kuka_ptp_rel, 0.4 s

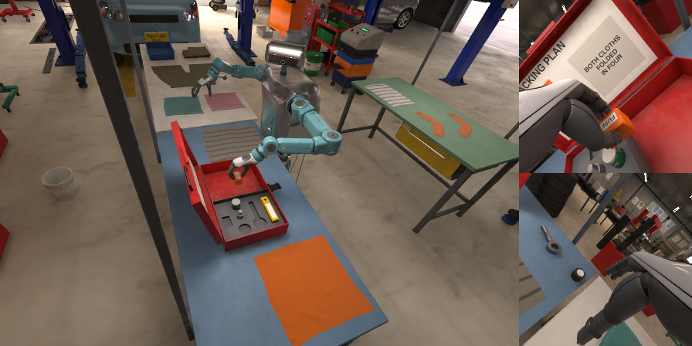R joints 48 65 -22 127 61 -76 31, 500 -290 218, 17 5 -98, 95 26 18, 96, tips 15 -12 123, 21 106 124, 4 106 125. L joints 82 94 -74 112 73 -42 24, 505 460 188, 21 -2 -98, -98 4 -21, 28, tips 15 -21 124, 21 -65 125, 3 -65 125. Torso joints 260. Base. Camera 795 1274 1030, -33 -65 -68, -93 37 9

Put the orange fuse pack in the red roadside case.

L: PTP_REL {A1 -1.54, A2 -9.06, A3 1.25, A4 -25.27, A5 14.95, A6 2.01, A7 -22.89}
L: GRIP(13.9)
